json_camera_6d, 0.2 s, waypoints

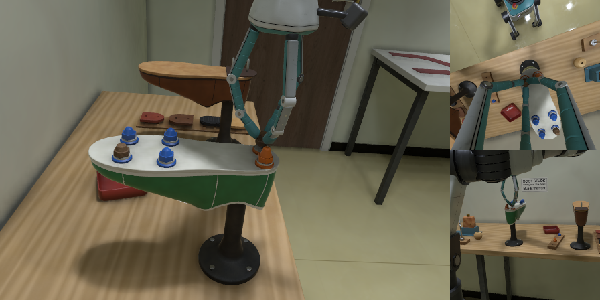R 57 -26 500, -9 86 51, -72 30 -62, 8, tips 0 -9 198, 11 4 200, -8 7 199. Camera 477, 9 -85 -51
{"arm": {"position": [0.057, -0.026, 0.500], "rotation": [0.686, 0.424, -0.592, -0.722, 0.296, -0.625], "gripper": 0.008, "thumb": [0.000, -0.009, 0.198], "index": [0.011, 0.004, 0.200], "middle": [-0.008, 0.007, 0.199]}}

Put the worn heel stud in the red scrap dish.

{"arm": {"position": [0.057, -0.029, 0.498], "rotation": [0.737, 0.400, -0.544, -0.670, 0.327, -0.667], "gripper": 0.005, "thumb": [0.000, 0.003, 0.195], "index": [-0.009, -0.005, 0.191], "middle": [0.007, -0.004, 0.192]}}
